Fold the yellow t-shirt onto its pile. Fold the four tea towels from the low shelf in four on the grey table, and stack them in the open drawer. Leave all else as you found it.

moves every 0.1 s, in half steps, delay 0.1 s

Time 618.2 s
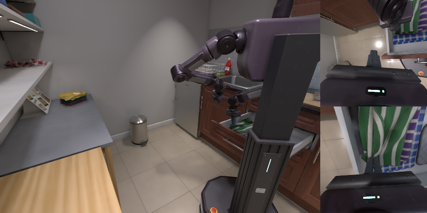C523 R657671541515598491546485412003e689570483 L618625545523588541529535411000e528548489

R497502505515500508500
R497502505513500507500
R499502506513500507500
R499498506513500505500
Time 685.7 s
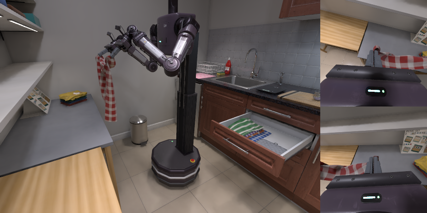C523 R387523549429544444439503579003e481555617 L422523502438565456439496579002e517537481

hold
hold
R505508505500502500500 L503508497500502500500
R506520510500504498500 L504520493500504500500
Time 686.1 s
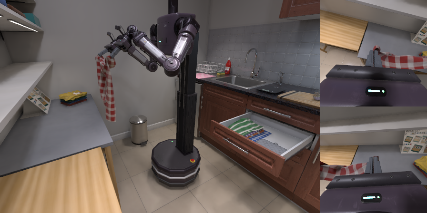C523 R387523549429544444439503579003e481555617 L422523502438565456439496579002e517537481

R509532513500506498500 L507532489500506500500
R511540515503508497500 L505540487500510500500
R512544517503510497500 L506546485500510500500
R512546517503510497500 L506546485500510498500
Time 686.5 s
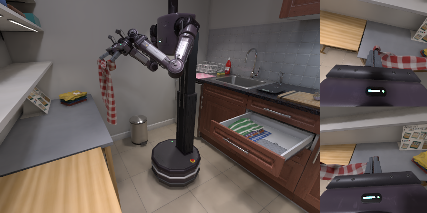C523 R388530551428546448443503582003e482555630 L423530500437566460444496583002e524540481

R510546517503510497500 L504546483500510498500
R508544517501510496500 L504544484500508500500
R507536512500508498500 L505536487500506500500
R508526508502506499500 L504524491500506500500
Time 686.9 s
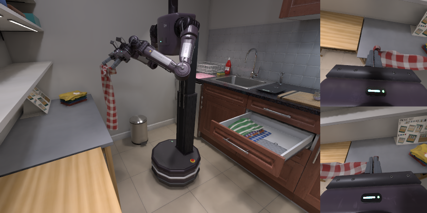C523 R389540555425549455450504586003e482551645 L423540496434567464450496586002e534544483

R505512505 L503512497
R503502503
hold
L504498501
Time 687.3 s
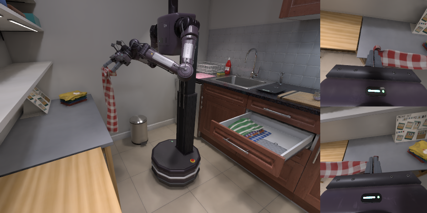C523 R390544556425550457452503588003e481549649 L424544495433567466452496588002e537545484

hold
hold
hold
hold
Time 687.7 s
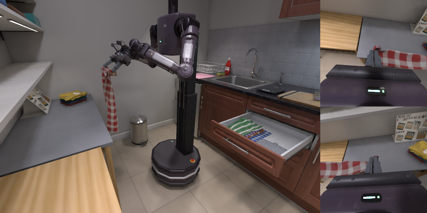C523 R390544556425550457452503588003e481549649 L424544495434567466452496588002e537545484

hold
hold
hold
hold
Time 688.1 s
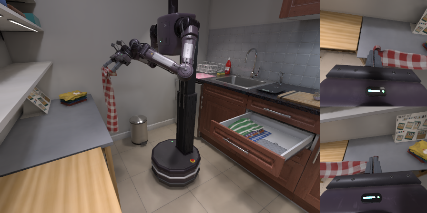C523 R390544556425550457452503588003e481549649 L424544495434567466452497588002e537545484

hold
B501498500
B507491501
B516479502
B524467502
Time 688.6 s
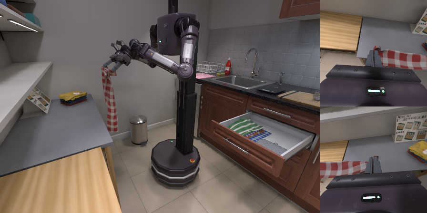C523 R390544556424550457452503588003e479549650 L423544495433566466452496588002e535545485

B529460502
B530458502
B527462502
L513496497500500500500 B520471502
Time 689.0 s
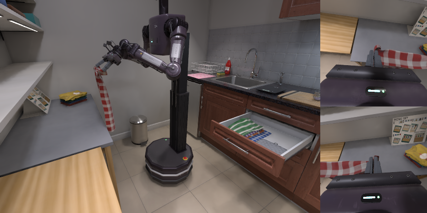C523 R369545565425550457452503587003e460550657 L403544504434567466451497587002e517545494

B511485502
hold
hold
hold
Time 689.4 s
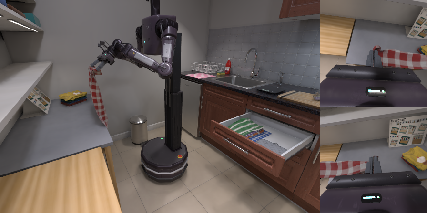C523 R360544569425550456451504587003e450549663 L395544508434567465451497587002e510546499

hold
L488502507
hold
hold
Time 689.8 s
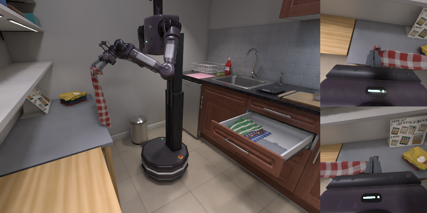C523 R362544568425550456451503587003e451549662 L397544507434567465451497587002e510546498

hold
hold
hold
hold
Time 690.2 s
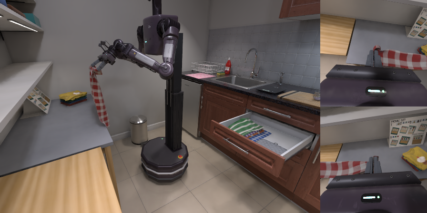C523 R362544568425550456451503587003e451549662 L396544507434567465451497587002e509545498

hold
hold
hold
hold
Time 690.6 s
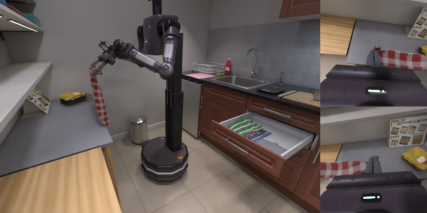C523 R361544568425550456451503587003e451549662 L396544507434567465451497587002e509545498

hold
hold
hold
hold
